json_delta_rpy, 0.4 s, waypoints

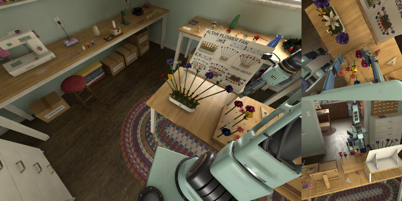R 517 -212 317, 9 17 -98, 84 -54 -1, 72. Base. Camera -12 157 787, 54 18 -82, 32 -95 0

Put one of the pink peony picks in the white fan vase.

{"arm": {"position": {"x": 14.2, "y": -46.8, "z": -63.0}, "rotation": {"roll": 3.1, "pitch": 0.1, "yaw": 1.8}}, "base": {"forward": 0.1, "left": 0.0, "turn_left": 0.0}}
